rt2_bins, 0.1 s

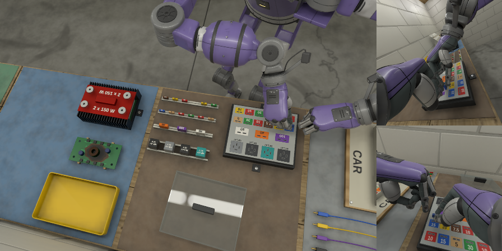R 426 279 71, -7 48 -87, 97 24 6, 0, tips 15 39 124, 17 54 125, 6 45 62, -10 42 56. L 413 315 86, 14 -32 -94, -61 72 -34, 0, tips 21 -44 81, 17 -48 125, 6 -43 74, -10 -40 66. Base. Camera 800 255 827, -27 -28 -92, -54 84 -9

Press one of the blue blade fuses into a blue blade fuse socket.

0 128 128 126 128 128 128 254 128 128 128 128 128 128 128 128 128 128 128 128 128 128 128 128 128 128 255 128 128 128 128 128 128 128 128 128 128 128 128 128 128 128
